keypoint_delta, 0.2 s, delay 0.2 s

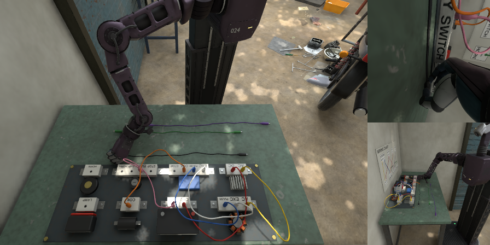R -275 633 273, -79 61 -4, 5 0 -100, 5, tips 14 24 90, 15 47 92, 6 37 62, -8 34 55, -18 33 50. Base. Camera 636, 0 83 56, 100 0 0

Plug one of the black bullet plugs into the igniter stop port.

R499501502500500496499500506t503524487i505479482m500500497r500500497l500500498 B500500500
